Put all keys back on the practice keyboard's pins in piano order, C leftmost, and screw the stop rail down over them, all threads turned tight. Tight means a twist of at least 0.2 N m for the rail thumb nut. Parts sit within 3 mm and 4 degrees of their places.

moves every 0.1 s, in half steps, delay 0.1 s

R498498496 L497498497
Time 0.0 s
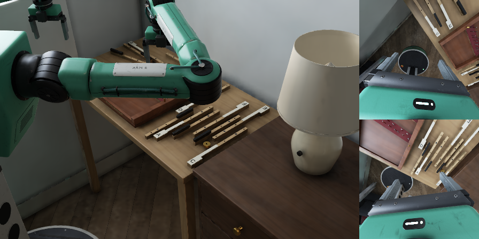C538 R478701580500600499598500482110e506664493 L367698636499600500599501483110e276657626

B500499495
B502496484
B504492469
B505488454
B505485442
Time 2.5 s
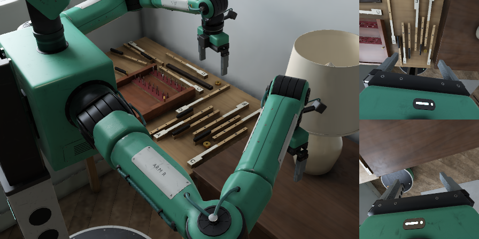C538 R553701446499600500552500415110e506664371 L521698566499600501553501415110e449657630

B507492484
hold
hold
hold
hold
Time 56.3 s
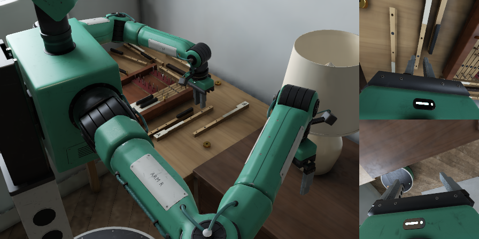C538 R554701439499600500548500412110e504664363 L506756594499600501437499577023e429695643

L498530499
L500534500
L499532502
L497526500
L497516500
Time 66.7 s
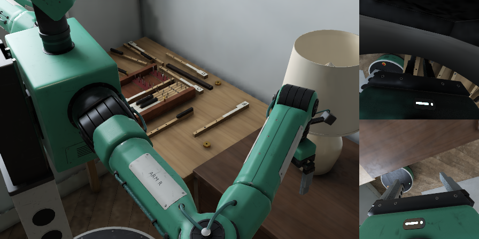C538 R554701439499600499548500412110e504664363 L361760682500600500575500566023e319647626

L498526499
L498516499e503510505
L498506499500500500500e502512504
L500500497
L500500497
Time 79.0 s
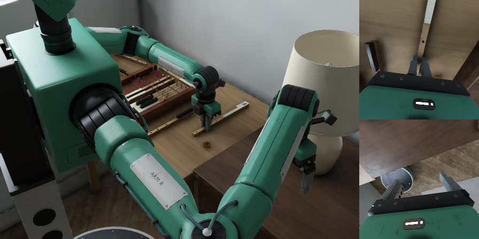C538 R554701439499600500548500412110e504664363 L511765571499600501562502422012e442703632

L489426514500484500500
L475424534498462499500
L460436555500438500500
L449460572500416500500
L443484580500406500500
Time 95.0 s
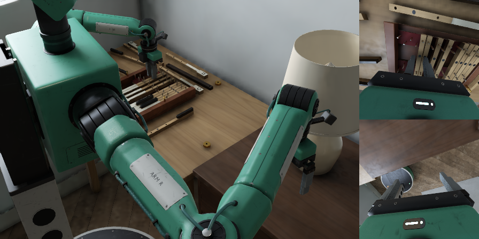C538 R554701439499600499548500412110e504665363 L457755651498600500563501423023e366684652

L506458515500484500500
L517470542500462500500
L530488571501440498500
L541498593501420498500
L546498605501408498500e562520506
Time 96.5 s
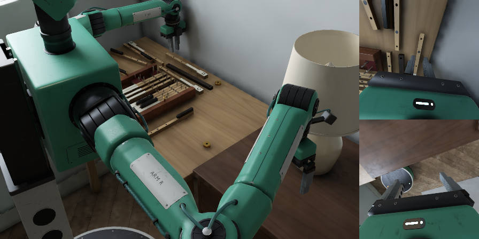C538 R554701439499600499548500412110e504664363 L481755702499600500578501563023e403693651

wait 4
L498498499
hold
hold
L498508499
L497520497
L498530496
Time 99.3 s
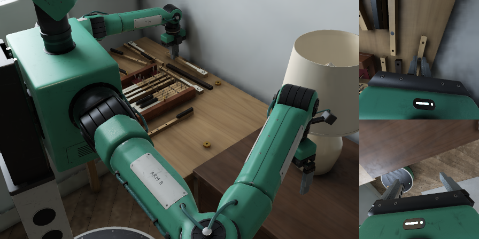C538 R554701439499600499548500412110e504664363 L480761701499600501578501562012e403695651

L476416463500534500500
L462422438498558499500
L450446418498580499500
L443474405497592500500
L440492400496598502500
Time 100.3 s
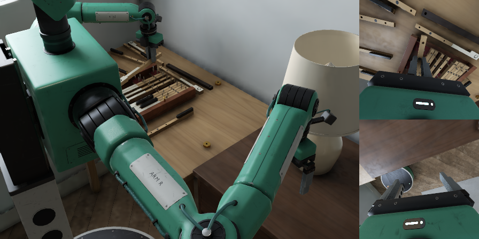C538 R554701439499600500548500412110e504665363 L455745660499600502574502432012e364680652

L481528469497530500500
L493524489499512502500
L498516496
L498504499
hold
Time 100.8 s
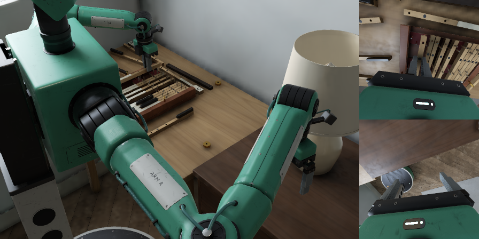C538 R554701439499600499548500412110e504665363 L453751656498600500563501422012e362680652

hold
hold
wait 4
L498500499
L498504499
L498508499
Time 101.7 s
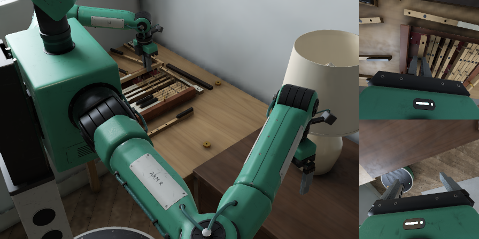C538 R554701439499600500548500412110e504665363 L453751656498600500563501422012e362680652

L498510499
L498510499
L497508500
L497508500
L498508499
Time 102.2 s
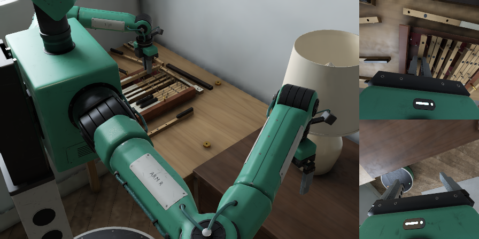C538 R554701439499600500548500412110e504665363 L453754657498600500563501423012e363681652

L498508499
L498508499
L498508499
L498508499
L498508499
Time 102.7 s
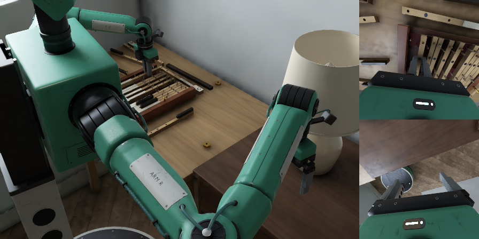C538 R554701439499600499548500412110e504665363 L453757656498600500563501422012e363682651

L498508499501498498500
L498508499
L498508499500500500500
L498506499
hold
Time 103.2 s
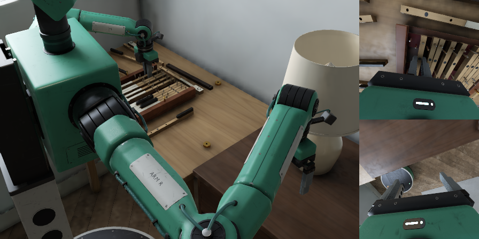C538 R554701439499600499548500412110e504665363 L453759656499600501564501423012e363683651

hold
hold
L498500499500500500510
L498500499500500500507
hold
L497498500
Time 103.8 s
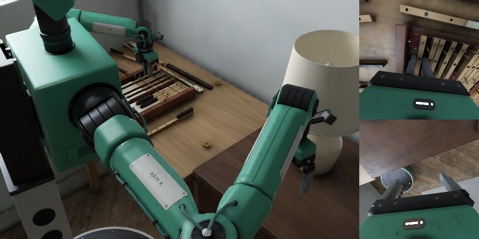C538 R554701439499600500548500412110e504665363 L453760656499600501564501423019e363683651

hold
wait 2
L498488499
L498476499
L502458501500494500500
L506446505500484500500
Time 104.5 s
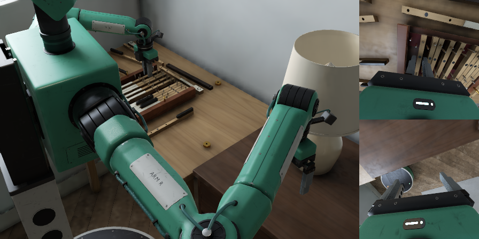C538 R554701439499600500548500412110e504665363 L453755657499600501565501424019e363681651

L517456511498462499500
L528478520498440499500
L537492528500422500500
L540498533500410500500
L542498534501404498500
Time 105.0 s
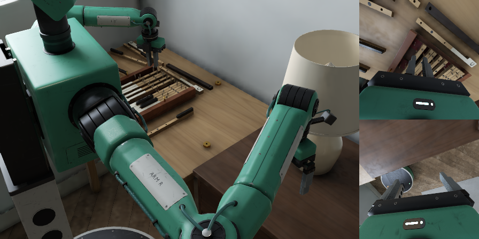C538 R554701439499600499548500412110e504665363 L461749662499600500596501473019e370685652

L543498533503404500500
L543498533502404501500
L540500530500412500500
L531510525501428498500
L523520516501448498500
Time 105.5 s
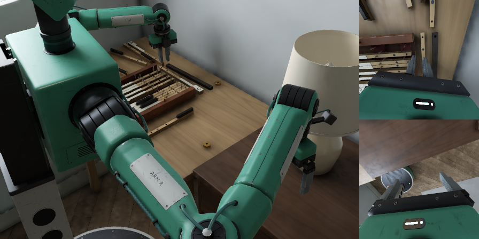C538 R554701439499600499548500412110e504665363 L472749670499600500588501548019e380690653

L511524509501472498500
L503522503
L497514500502498501500
hold
L498498499
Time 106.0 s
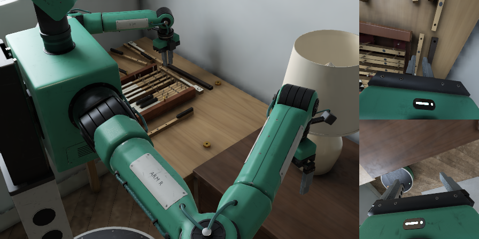C538 R554701439499600499548500412110e504664363 L474755672499600501577501564019e384694652

hold
hold
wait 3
L498508499498500499504
L497520497
L497530497
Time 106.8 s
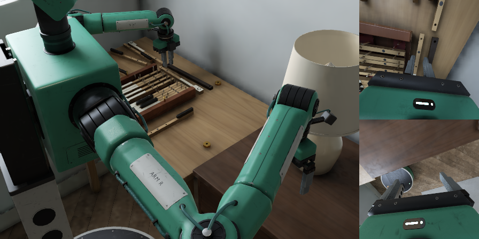C538 R554701439499600500548500412110e504664363 L474757672499600500577501563023e384694652

L497534497
L498532499500500497500
L497526500
L497516500
L498506499
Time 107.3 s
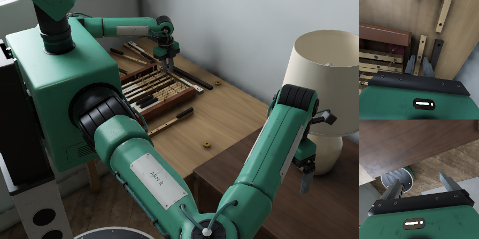C538 R554701439499600500548500412110e504664363 L473764672500600500577500563023e384697651

L498502499
hold
hold
hold
L498498499500500500478
hold
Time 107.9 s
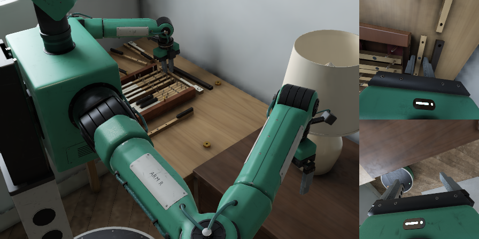C538 R554701439499600499548500412110e504664363 L474765672500600500577500563021e384697651

hold
hold
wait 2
L497488500
L497474500
L500448500
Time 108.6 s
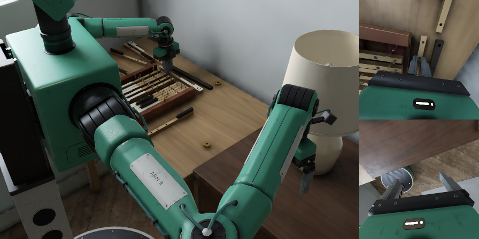C538 R554701439499600499548500412110e504664363 L473764672500600500577500563012e384697651

L500426500500502500500
L496424499
L493438496500508500500
L482464493500528500500
L472484487500550500500
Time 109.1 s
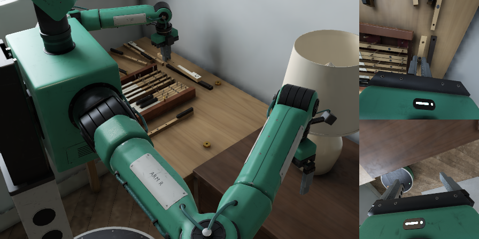C538 R554701439499600499548500412110e504664363 L473747671500600500581500559012e382691652

L458496482499574502500
L448498478499590502500
L444498477500596500500
L442498476500598500500
L444498477499600502500
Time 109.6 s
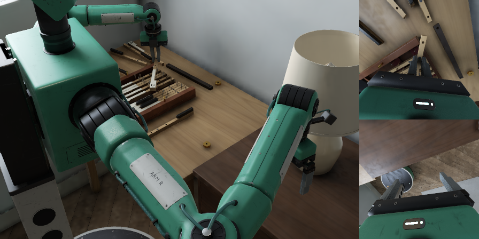C538 R554701439499600500548500412110e504664363 L459747666499600501597501477012e368683652

L446498477499596502500
L457502480499578502500
L467506486500558500500
L481514492500532500500
L491518498500512500500
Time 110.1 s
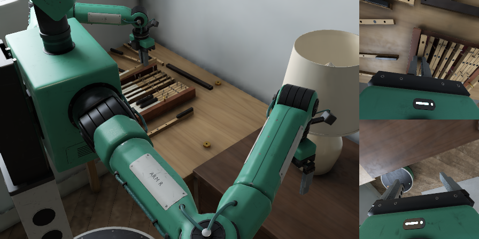C538 R554701439499600500548500412110e504665363 L449748662499600501565501424012e359678651

hold
L498502499
hold
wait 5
L498500499
L498504499
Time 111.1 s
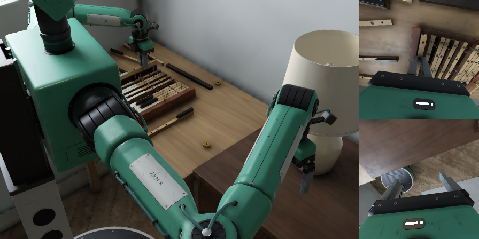C538 R554701439499600499548500412110e504665363 L449750662499600501563501423012e359678651

L498508499
L498508499
L498508499
L497508500
L497510500
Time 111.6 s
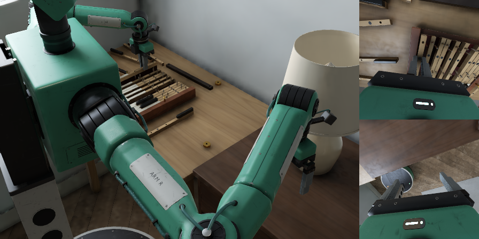C538 R554701439499600499548500412110e504665363 L449752662499600501563501423012e359678651

L498510499
L498508499
L498508499
L498506499
hold
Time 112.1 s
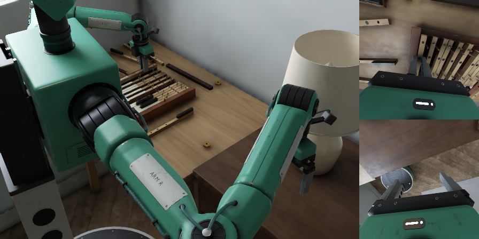C538 R554701439499600500548500412110e504665363 L448756662499600501563501423012e359679651

hold
hold
L498498499498502499511
hold
L498498499500500500500
hold
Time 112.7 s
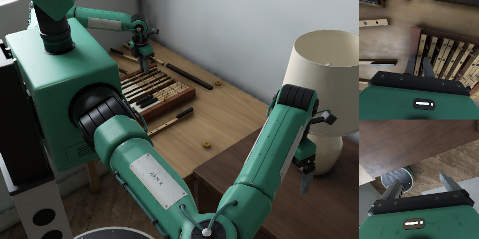C538 R554701439499600500548500412110e504665363 L448756662499600500563501422023e359679651

hold
hold
L498486499
L497474500500498500500
L496466507500490500500
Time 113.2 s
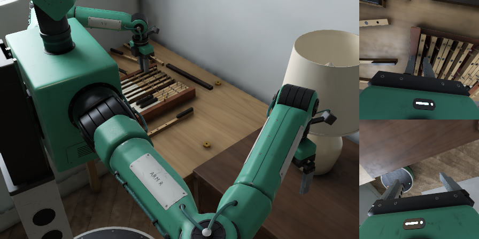C538 R554701439499600499548500412110e504665363 L448753662499600500563501423023e359679651

L495466516500478500500
L485478537500452500500
L480492556500424500500
L477500569500408500500
L474500577500400500500
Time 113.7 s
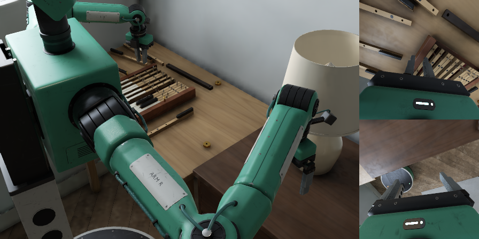C538 R554701439499600500548500412110e504665363 L445749673499600500594501465023e357676651

L472498578501396498500
L474498577501396498500
L472498578502396501500
L475500575502400501500e516504505
L481508562503418500500
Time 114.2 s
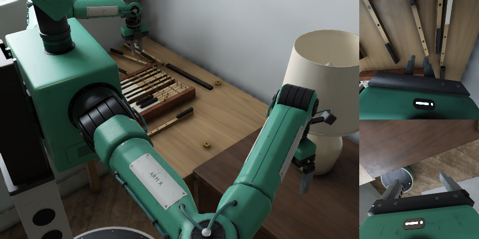C538 R554701439499600500548500412110e504665363 L439749693499600500586501550023e358677651

L485518544501440498500
L489524522500466500500
L494524508502486501500
L498516499
hold
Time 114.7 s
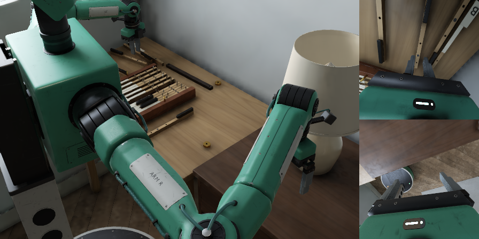C538 R554700439499600499548500412110e504665363 L436754701499600500560501580023e361679651

hold
hold
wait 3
L498508499
L497520497
L497530497
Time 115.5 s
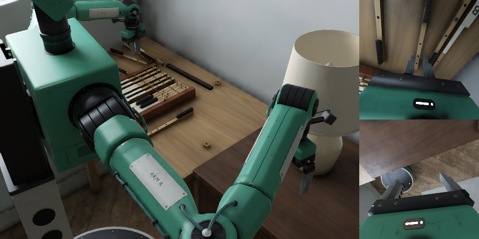C538 R554701439499600499548500412110e504665363 L436757701499600500561500579023e361680651

L497534497
L497532497
L497526497
L498516499
L498508499
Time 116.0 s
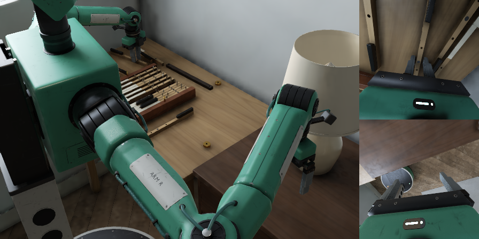C538 R554701439499600499548500412110e504665363 L436765701499600500561500579023e362683651

L498502499500502500500
hold
hold
L498498499500500500478
hold
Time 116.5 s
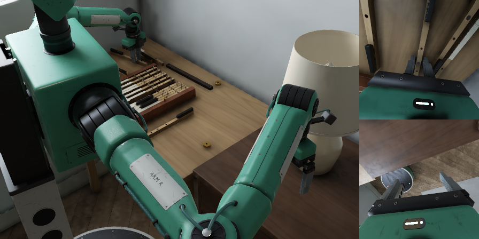C538 R554701439499600499548500412110e504665363 L436765701499600500561501579012e363683651

hold
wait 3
L498488499
L500474497
L504444493500494500500
L509418479500486500500
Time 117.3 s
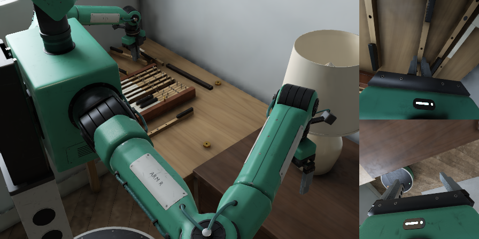C538 R554701439499600499548500412110e504665363 L436762700499600500561501579012e362682651

L525410448500468500500
L541424415500448500500
L556452391500432500500
L562480380499424502500
L564494374499420502500
